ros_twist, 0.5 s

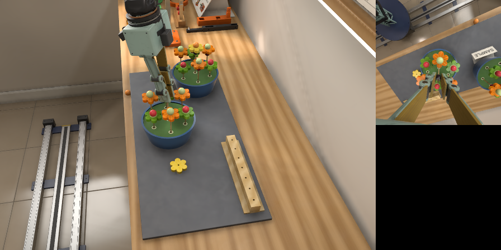R 606 435 988, 18 -11 -98, 50 87 0, 17. Camera 534 -356 1648, 12 69 -71, 99 -17 1

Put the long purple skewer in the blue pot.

twist: {linear: {x: 0.000, y: 0.000, z: 0.000}, angular: {x: 0.00, y: 0.00, z: 0.00}}
gripper: {position: 0.034}
